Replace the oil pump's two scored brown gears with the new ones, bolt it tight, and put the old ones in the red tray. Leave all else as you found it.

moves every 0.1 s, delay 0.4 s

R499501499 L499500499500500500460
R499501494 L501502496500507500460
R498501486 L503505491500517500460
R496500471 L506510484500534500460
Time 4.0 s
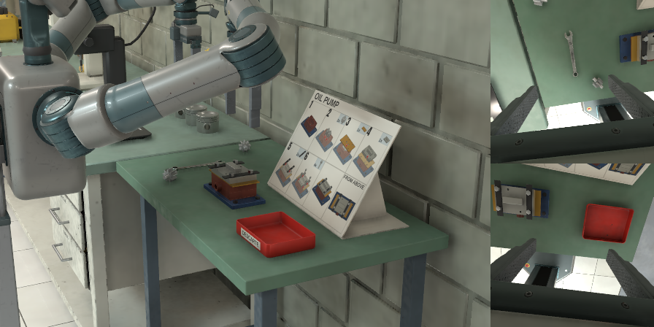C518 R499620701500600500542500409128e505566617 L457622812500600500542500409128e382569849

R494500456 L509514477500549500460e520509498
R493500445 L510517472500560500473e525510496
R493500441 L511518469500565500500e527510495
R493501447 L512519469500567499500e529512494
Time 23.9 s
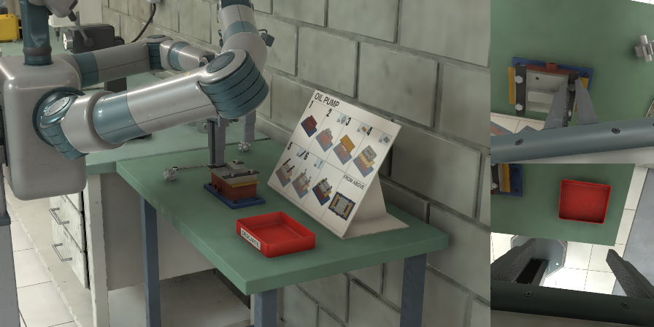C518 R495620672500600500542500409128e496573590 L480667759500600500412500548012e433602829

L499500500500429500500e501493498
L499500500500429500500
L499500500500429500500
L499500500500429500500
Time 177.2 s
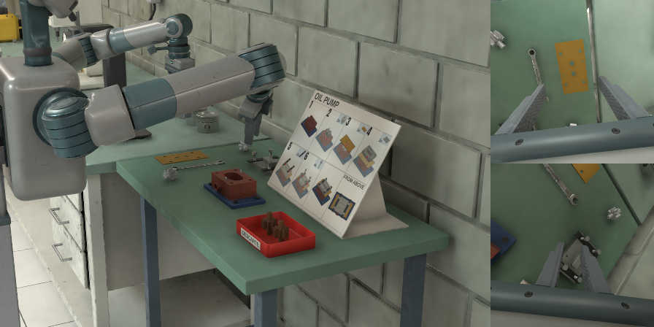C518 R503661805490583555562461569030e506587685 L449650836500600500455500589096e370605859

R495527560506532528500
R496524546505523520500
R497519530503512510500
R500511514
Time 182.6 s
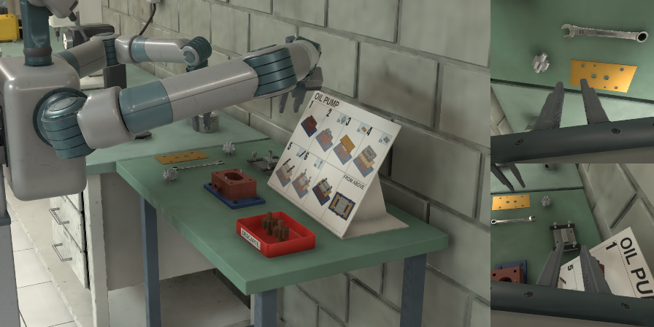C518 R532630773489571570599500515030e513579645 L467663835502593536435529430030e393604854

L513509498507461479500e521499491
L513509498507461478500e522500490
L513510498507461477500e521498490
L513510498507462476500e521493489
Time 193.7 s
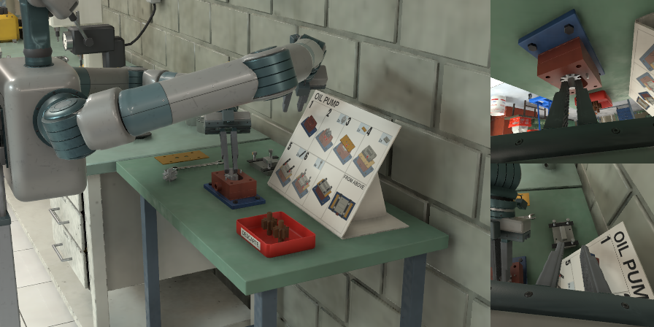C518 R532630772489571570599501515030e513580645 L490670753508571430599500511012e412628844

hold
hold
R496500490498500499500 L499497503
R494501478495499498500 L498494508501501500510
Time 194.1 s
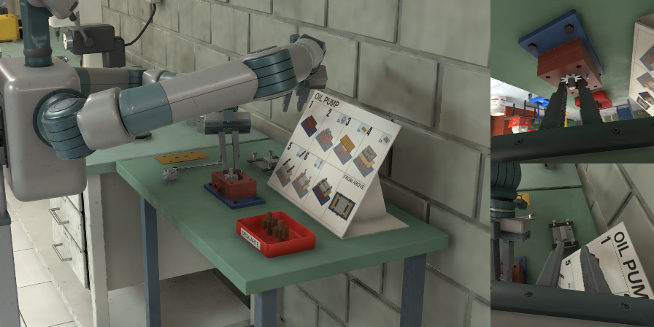C518 R532630772489571570599501515030e513580645 L490670753508571430599500511020e412628844

R489500460492498496500 L496488514501503497500
R486500447489496495500 L493485517501508494500
R484500438486496495500 L490486518502518486500
R483500435485495495500 L487490517503527479500
R483500434485495495500 L485493517502534474500
R483500433485495495500 L483495517502536473500
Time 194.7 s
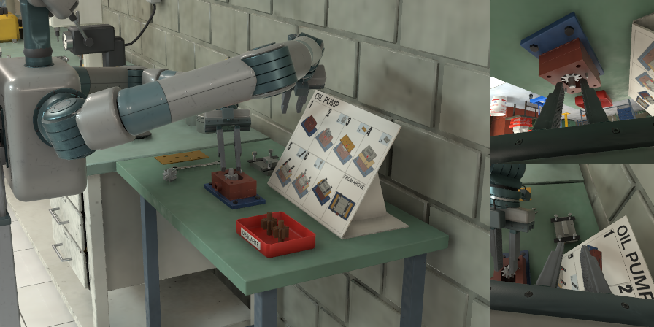C518 R530630762491576564599498517030e511575637 L489667757508571430600497508030e410626845

R483500433485495496500 L482497517501537473500
R483500433484495496500 L481499517501537473500
R483500433484494496500 L482501517500537472500e494505502
R483500434484494496500 L483502516499537472500
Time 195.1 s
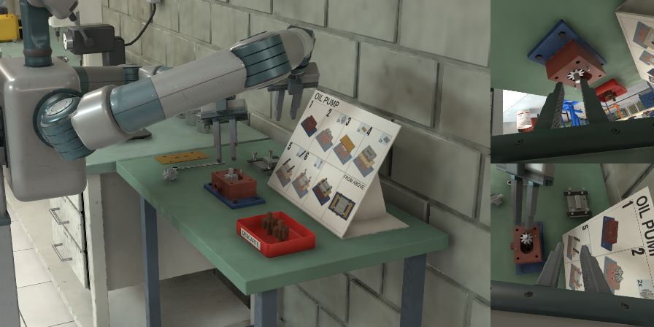C518 R524630740493586550597495523030e507568624 L485663763503572430592471474030e407628846

R483499433484494496500 L484504515498537472500
R483499433484495497500 L484505514498538473500
R483499433484495497500e482491470 L484506515497538473500
R483499433484495497500e482492471 L483507515497537473500
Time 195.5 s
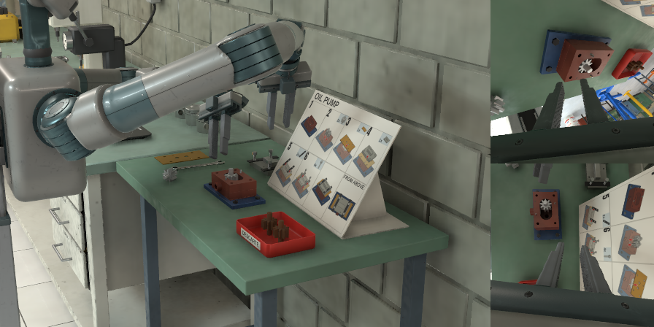C518 R520630720495593537596494529030e501563612 L480663768497572431564449443030e404630847

R484499433484494497500e482494471 L483508516495537473500
R484498435485494498500e483498472 L483508516495537473500
R486499445487495499500e485499477 L483508516494537473500
R489499458490496499500 L484508516493537474500
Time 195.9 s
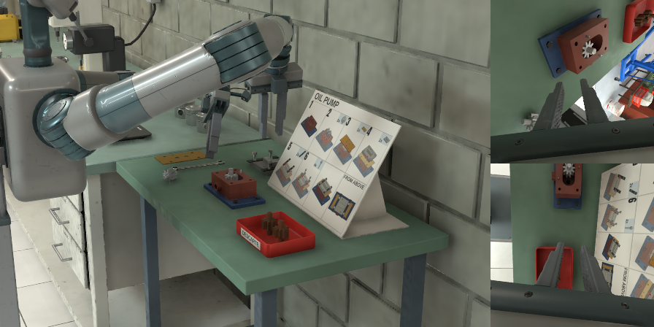C518 R514630695498598518593495536030e495561600 L474665774489573432508433427030e402634847

R493500475493498499500 L483508516493537474500
L483508516492538474500
L483508516491537474500
L483508516490537474500e494502502
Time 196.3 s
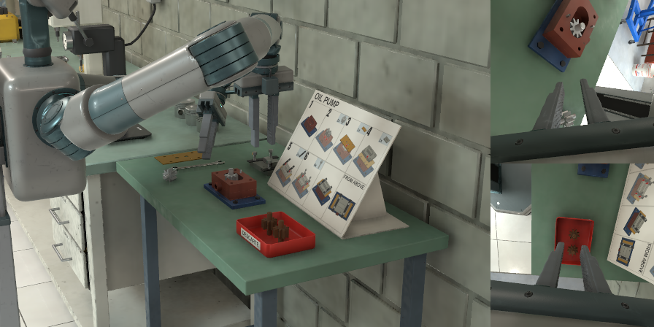C518 R510629676500600503591499542030e490561591 L468667780483573433457434439030e400638847

L483508516489537474500e493496504
L483508517489537474500e493490506
L483508517488537475500e493489506
L483508516488537475500e493487507
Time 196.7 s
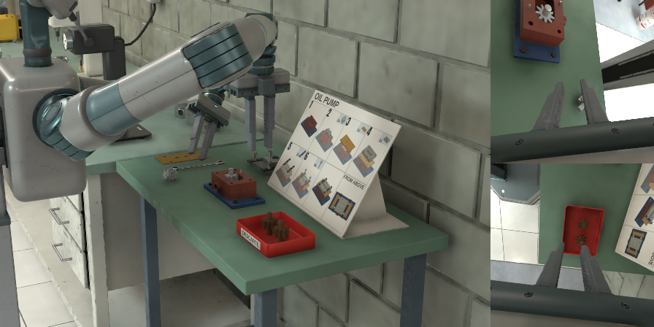C518 R509629673501600500591499542030e489560590 L463670785476572435418449473030e398641847

L483508515487537475500e495491505
L484508513487534477500e494490505
L487510506490524483500e494494504
L489512499494513491500
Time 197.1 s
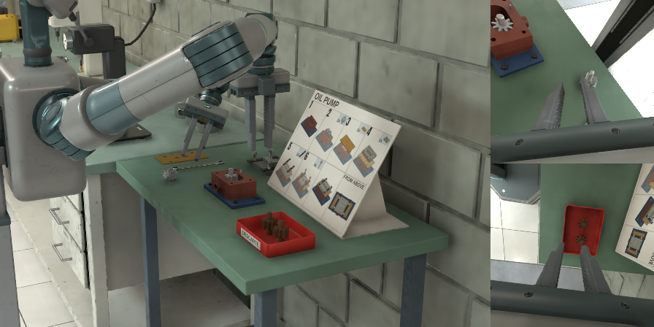C518 R509629673500600500591500542030e489560590 L457672791470571437405475518030e395638849

L492510495
hold
hold
hold
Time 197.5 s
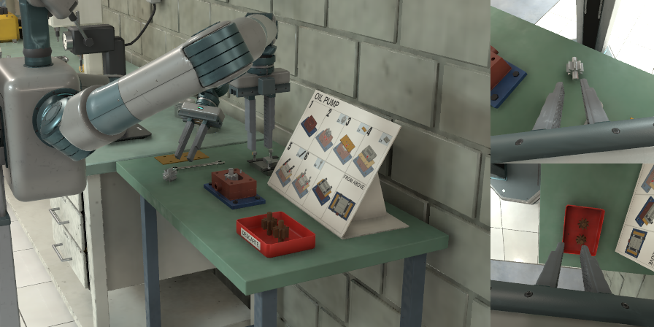C518 R509629673500600500591500542030e489560590 L453675794466571438412499548030e393636850

hold
L498504497
L496507495501500500500
L493512490
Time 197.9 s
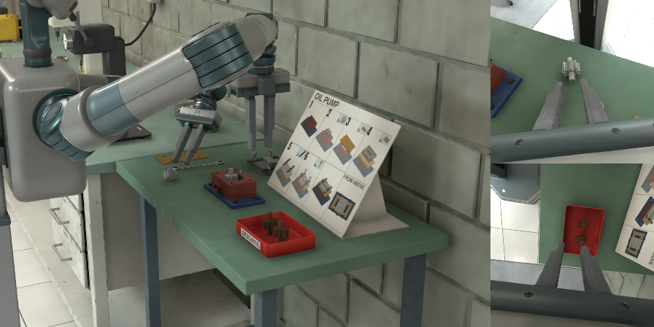C518 R509629673500600500591500542030e489560590 L452677793465571438413501550030e392636850

L492514488
L492515487
L492514488
L494510491
L496506494
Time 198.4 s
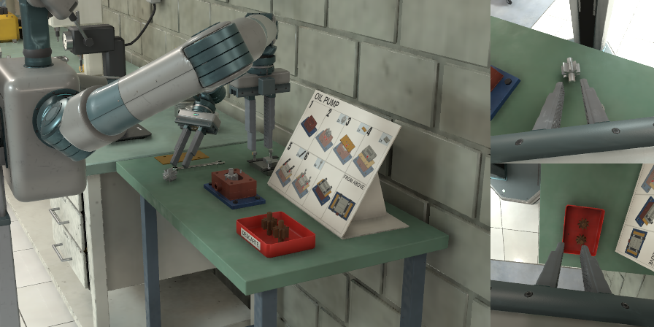C518 R509629673500600500591500542030e489560590 L450680790465571439413500550030e391638850

hold
L499502499
hold
L499501500500500500470
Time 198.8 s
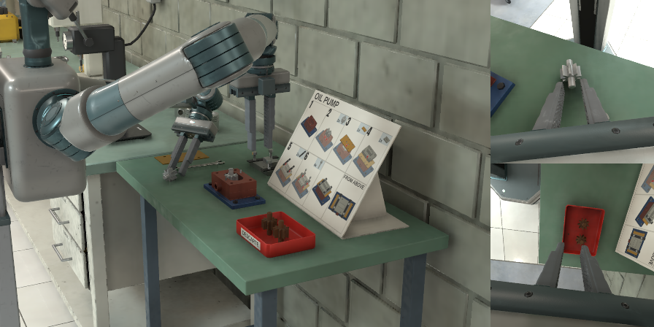C518 R509629673500600500591500542030e489560590 L448683787465571439413500550030e390640850

hold
hold
hold
hold
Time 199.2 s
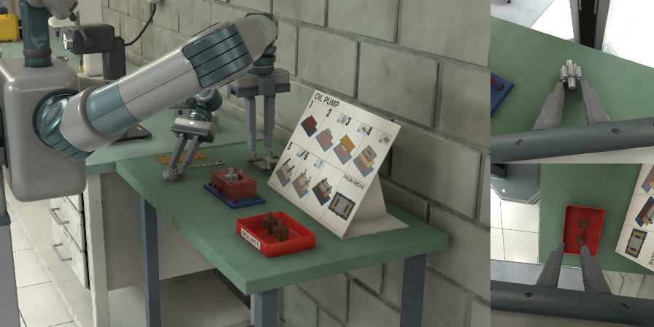C518 R509629673500600500591500542030e489560590 L448684787465571439413500550012e390640850

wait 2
L499496500
L500491499
L501483498500500498500
L504478495501501495500
L513474488505503485500
L523472480509505475500e507480503
L530471474512507467500
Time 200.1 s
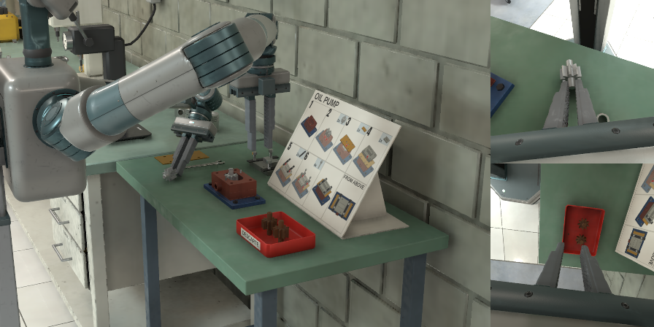C518 R509629673500600500591500542030e489560590 L448681787465571439413500550012e390639850

L533470472514508465500
L534470471515509465500
L534469472517510466500
L534471472519511468500
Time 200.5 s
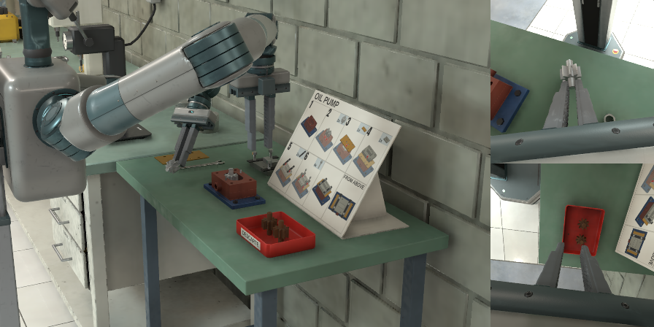C518 R509629673500600500591500542030e489560590 L453674783478581446416513553012e392634851

L535473471521511469500
L536479469523511470500
L537484468525510471500
L538490467527510473500
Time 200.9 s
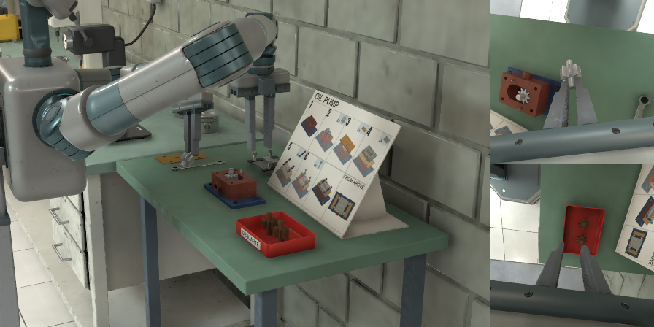C518 R509629673500600500591500542030e489560590 L465663773508593464432532567012e400627849

L538493466528510474500
L538495465530509476500e565481448
L536497466530508478500e561467446
L529502472525506482500e549462452
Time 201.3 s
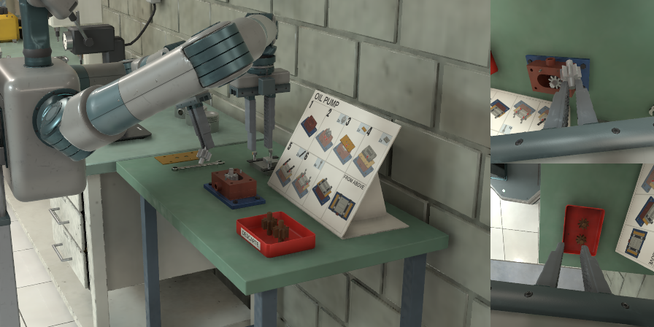C518 R509629673500600500591500542030e489560590 L480656762541591491456529585012e418621841

L520508481518504488500e533467463
L510516491510502494500e518486479
L504521498e508499490
L500521500e502508497
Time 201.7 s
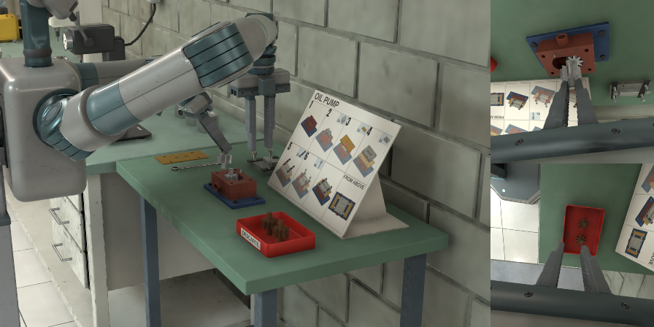C518 R509629673500600500591500542030e489560590 L491655752562578513468509594012e439612824

L499516501
L498509500
hold
hold
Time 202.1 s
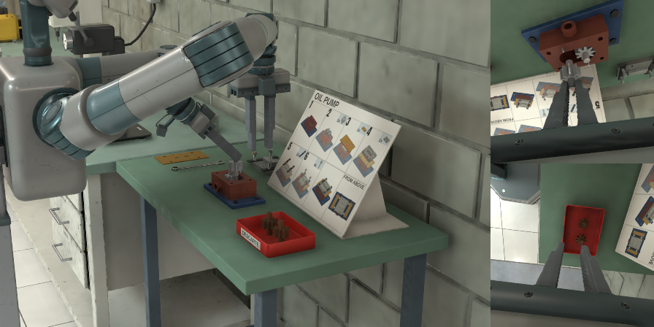C518 R509629673500600500591500542030e489560590 L495661748568571520471500596012e443610818

hold
hold
hold
L499500501
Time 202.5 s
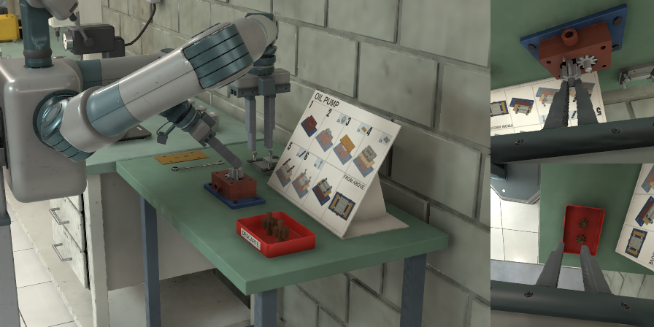C518 R509629673500600500591500542030e489561590 L495663748568571520471500596012e443611818

hold
L499500501500500499500
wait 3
L498501501
hold
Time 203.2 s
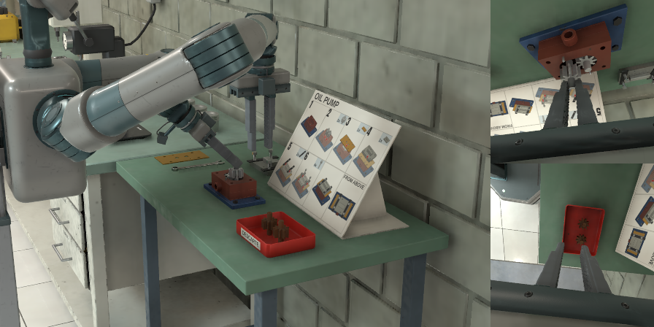C518 R509629673500600500591500542030e489561590 L495663748568570520471500596012e443611819

L498502500
L499502500
L499503500
L499503500
hold
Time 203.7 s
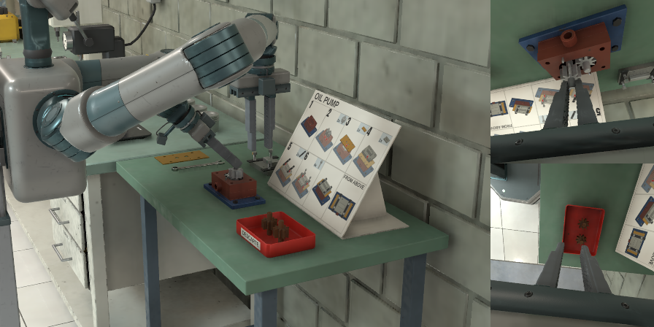C518 R509629673500600500591500542030e489561590 L495663749568570520471500596012e443612819

L498502500
L499502500
L499503500
L499503500
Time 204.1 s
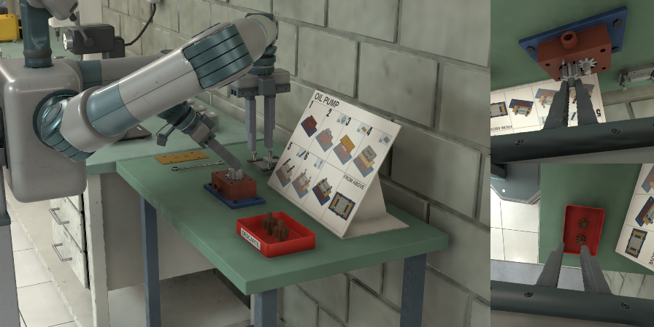C518 R509629673500600500591500542030e489561590 L495664748568570520471500596012e443612819

L498503500
L498504500
L498505500
L499506500
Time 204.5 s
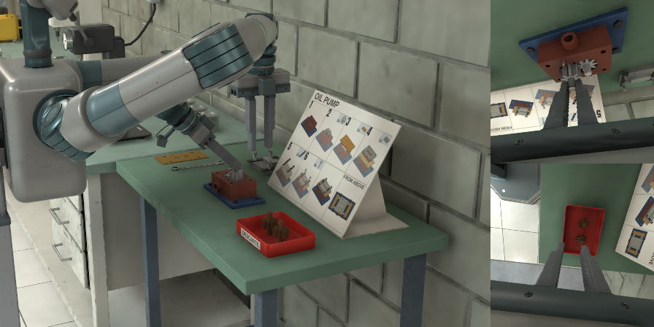C518 R509629673500600500591500542030e489561590 L495665748568570520471500596012e443613819

L499506500
L499506500
L499506500
L499507500
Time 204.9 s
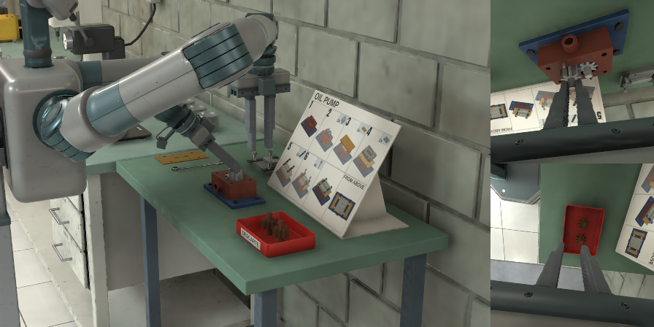C518 R509629673500600500591500542030e489561590 L495667748568570520471500596012e443614819

L499507500
L498506500
hold
hold
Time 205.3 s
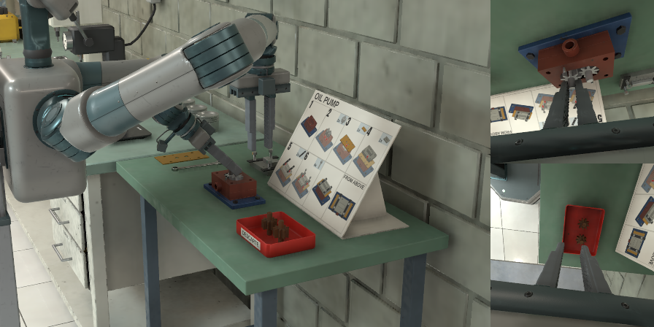C518 R509629673500600500591500542030e489561590 L495669748568570520471500596012e443615819

L499500500
hold
hold
hold
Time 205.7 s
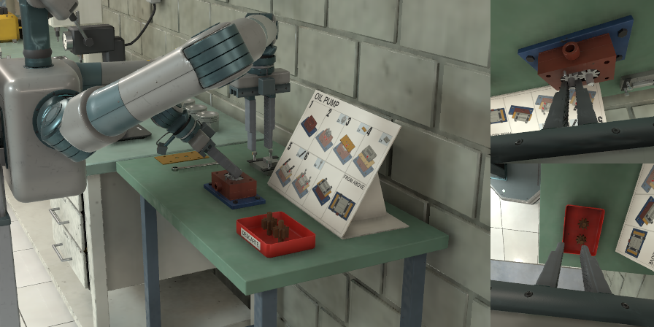C518 R509629673500600500591500542030e489561590 L495670748568570520471500596012e443616818

L499500500500500499510
L499500500500500499508
hold
L499501501500500500500
hold
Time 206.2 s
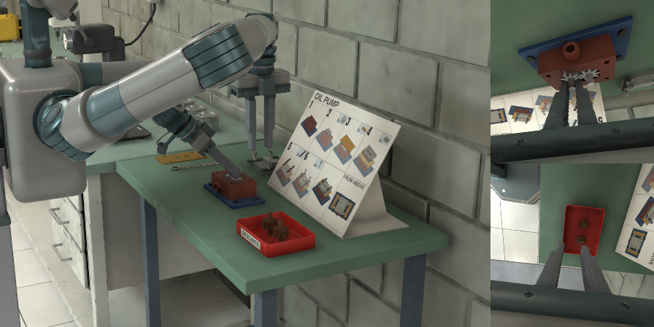C518 R509629673500600500591500542030e489561590 L495670748568570520471500596022e443616818

hold
hold
hold
hold
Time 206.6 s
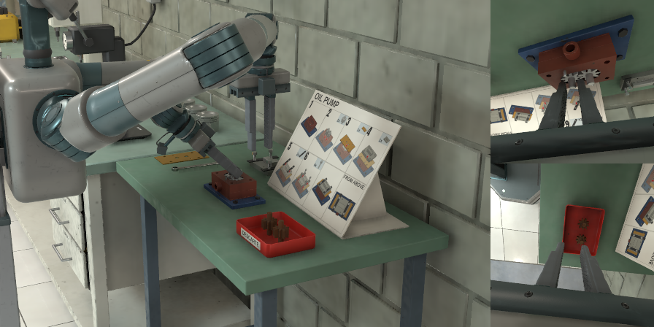C518 R509629673500600500591500542030e489561590 L495670748568570520471500596020e443616819

L495498499
L490494499500500500540
L483489503500500502540
L478486511499499504540
L470488538499497509540
L462490560498495512534
L455492580499492516500
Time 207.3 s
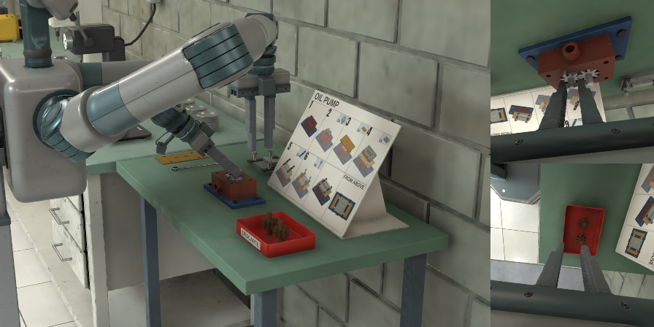C518 R509629673500600500591500542030e489561590 L494668747569570519472501596039e443615818

L495499499501499498517 B500500500
R494498505 B500500499
L526512464500503495500
hold
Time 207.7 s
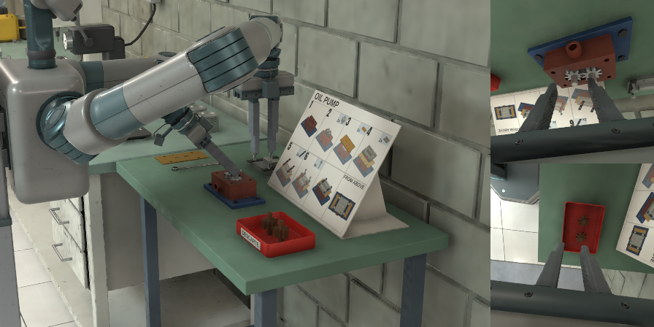C518 R511630670500600501591500542030e489560590 L492667750565576507479509597028e430613832

hold
L500493495
L497489500
L499482501
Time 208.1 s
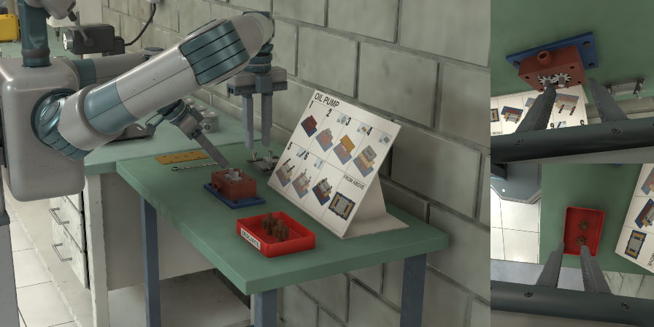C518 R510629672500600500591500542030e489561590 L491667749566574511476507597060e437615826

L500477499
L499477500
L498481500
L498489501
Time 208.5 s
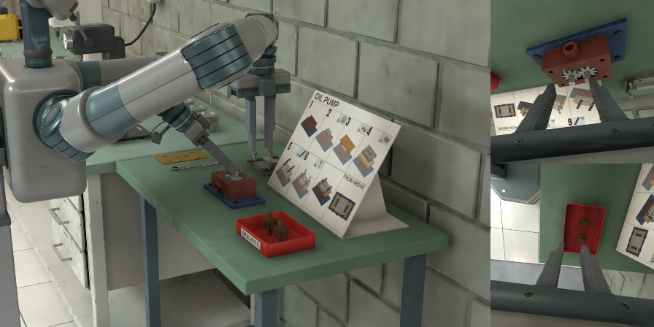C518 R509629672500600500591500542030e489561589 L492664748567573510477507597060e438613825

hold
hold
L499500500
hold
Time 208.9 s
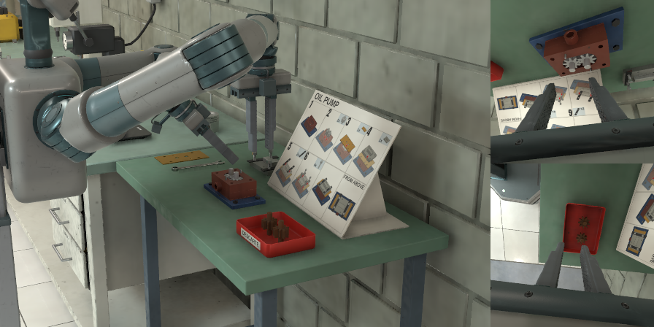C518 R509629672500600500591500542030e489561589 L492657747567573510477507597060e438608825

hold
L495501510499500502535
L489501522498499505500
L481502540497498509500
L475503552496497512500
L472505560496497514500
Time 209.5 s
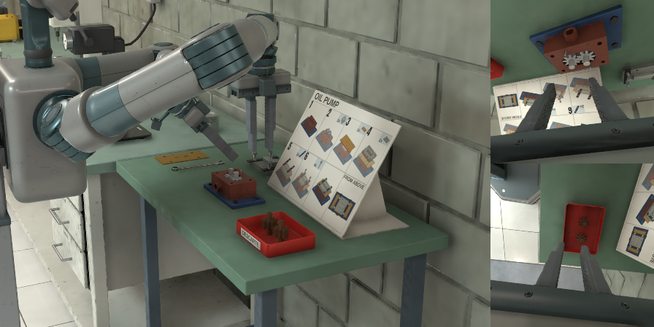C518 R509629672500600500591500542030e489561589 L492657747567573510477507597060e438607825

L471507562496497514500
L470511562496496514500
L470514562496496514500
L470516561496496515500
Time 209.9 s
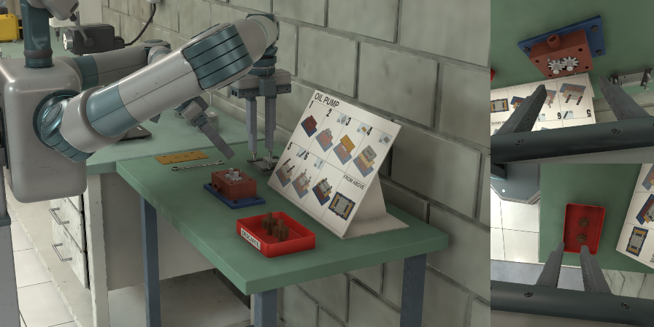C518 R509629672500600500591500542030e489561589 L484657763557582509474508596095e422606839

L470516561496496515500
L470516561496496515500
L470516561497496514500
L470516561497496514500
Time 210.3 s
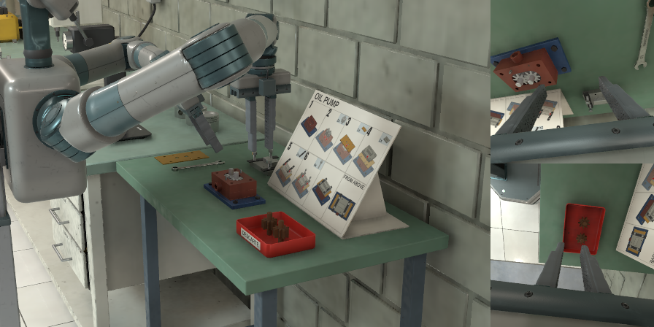C518 R509629672500600500591500542030e489561589 L474661784543590506468508594095e400607851

L470516561498496515500e459501509
L470516561498496515500e465500506
L470516561498496515500e471500504
L470517560498495515500e476503503
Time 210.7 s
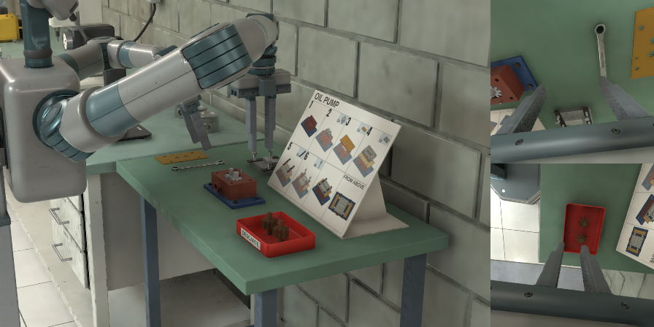C518 R509629672500600500591500542030e489561589 L464667805526596504463507593095e382608857

L472516556498496514500e481504502
L480518540499497510500e489504501
L489518522
L496513507
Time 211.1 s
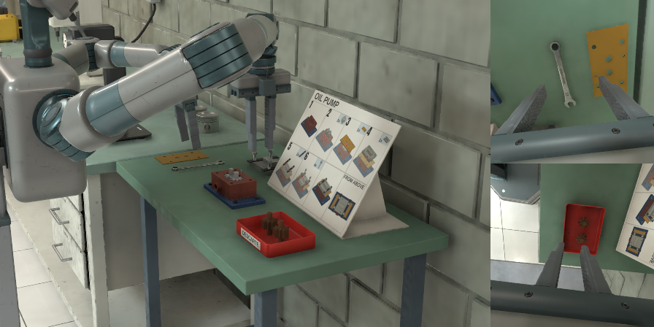C518 R509629672500600500591500542030e489561589 L455671823511599501458503591095e370609858

L499507501
hold
hold
hold
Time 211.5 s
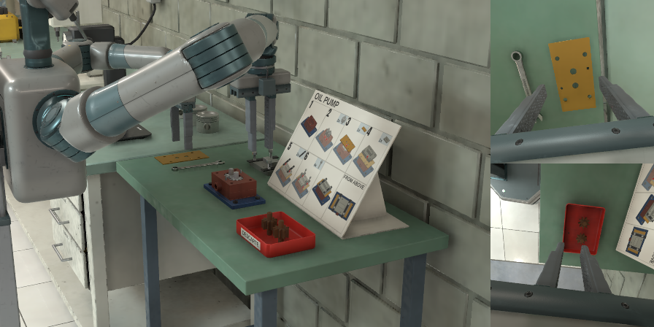C518 R509629672500600500591500542030e489561589 L449678836500600499455501589095e367610859

L499504500
L498508500
L498514500
L498518499
L498519499
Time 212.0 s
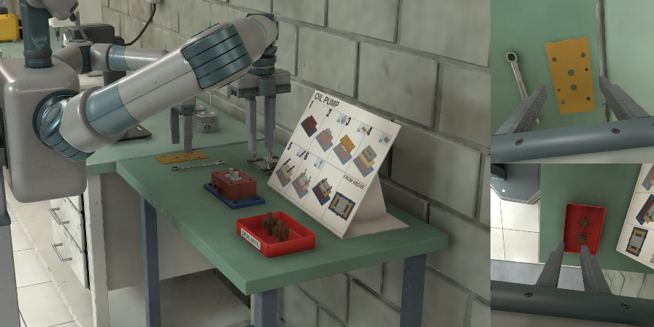C518 R509629672500600500591500542030e489561589 L449678836500600500455500589095e367611859

L499518499
L499513500
hold
L500503499
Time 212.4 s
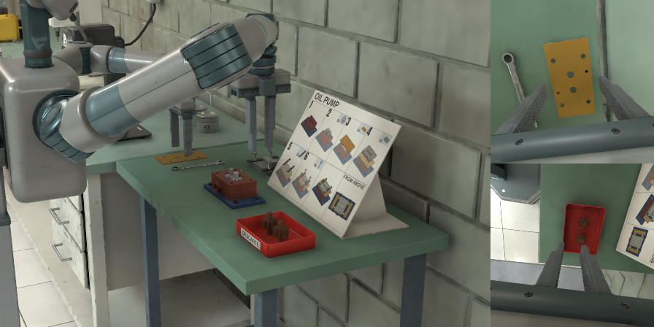C518 R509629672500600500591500542030e489561589 L449684836500600500455500589095e367613859

L500501499500500500460
L500501499500499500460
L499501500500499500460
L499502500500500500490
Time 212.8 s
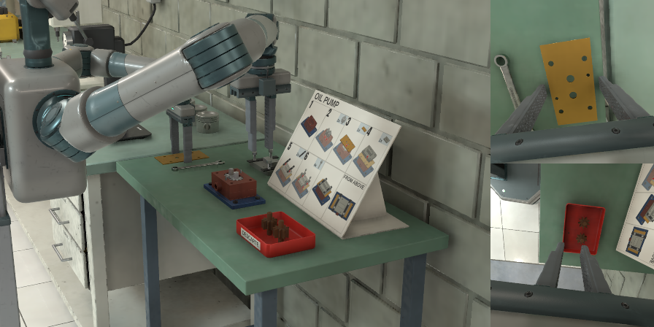C518 R509629672500600500591500542030e489561589 L449687837500600500455500589095e367614859

L499502500500500500490
L499502500500500500490
hold
hold
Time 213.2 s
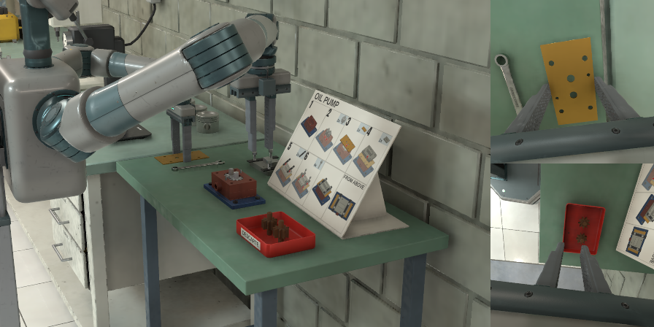C518 R509629672500600500591500542030e489561589 L449687836500600500455500589080e367614859

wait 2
L499498500
L500493498500499500500
L504486489500494500500
L511479477500488500500
L518476462500480500500
L523475452500475500500e540489495
L526476446500471500500e546489492
L527476444500470500500e550485489
L527477443500470500500
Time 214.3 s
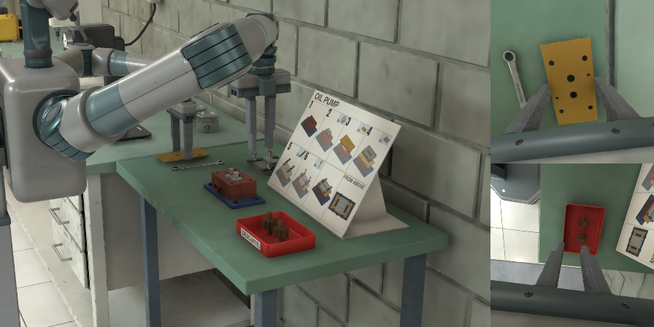C518 R509629672500600500591500542030e489561589 L451682832500600500447500585080e372612858

L526477443500470500500
L527479443500470500500
L527481443500470500500
L527486442500470500500
